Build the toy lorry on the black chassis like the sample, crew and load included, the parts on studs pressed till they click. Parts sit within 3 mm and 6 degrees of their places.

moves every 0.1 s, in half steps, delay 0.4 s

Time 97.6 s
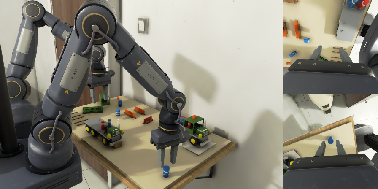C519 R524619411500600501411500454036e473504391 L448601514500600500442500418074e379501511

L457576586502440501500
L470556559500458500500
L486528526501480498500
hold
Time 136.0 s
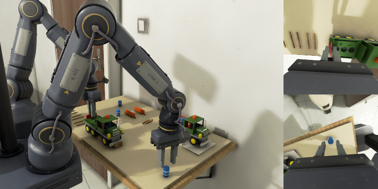C519 R524619411500600500411500454036e472504391 L444611495501600501566500425014e385498496

L596500587501602498500
L597510590501604498500
L597528590500604500500
L588554582500594500500
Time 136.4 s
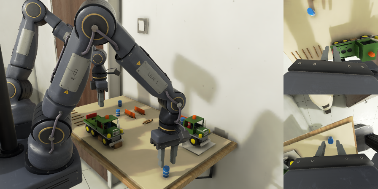C519 R524619411500600500411500454036e473504391 L458604507500600500523500403014e394503505

L573582568501578498500
L548586544501554498500
L522568521501528498500
L507540504
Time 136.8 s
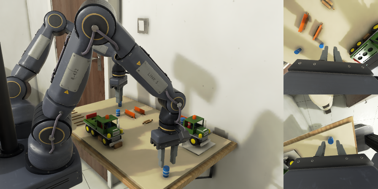C519 R524619411500600501411500454036e472504390 L478608526500600499452499412018e410518518

hold
hold
hold
hold
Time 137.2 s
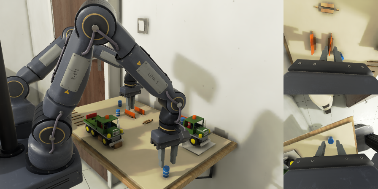C519 R524619411500600500411500454036e472504390 L487623534500600499426499432018e418529523

L496506502
L493512503
L493516503
L497514501501500498482
